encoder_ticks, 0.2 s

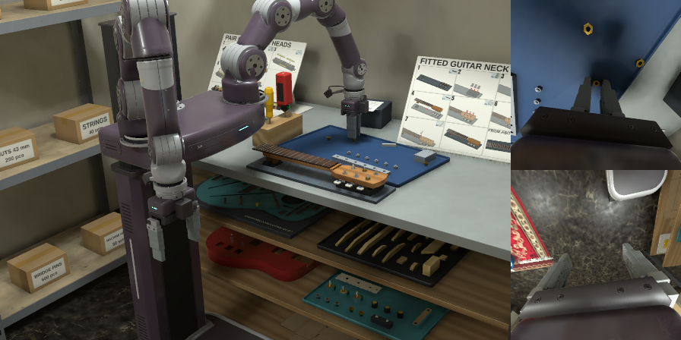R joints 32 18 34 117 0 11 -32, 300 -337 87, 0 0 -100, 0 100 0, 94. L joints 75 41 31 80 0 27 -70, 173 598 36, 0 1 -100, -9 100 1, 20. Torso joints 746. Base. Camera 1237 -1153 767, -60 70 -39, 77 64 -5
2411,2258,2435,3375,2050,2173,1683,94,2897,2516,2403,2959,2051,2357,1253,20,746,0,0,2048

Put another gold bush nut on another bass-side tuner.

2411,2258,2435,3375,2049,2173,1684,94,2896,2534,2405,2948,2051,2349,1247,20,746,0,0,2048
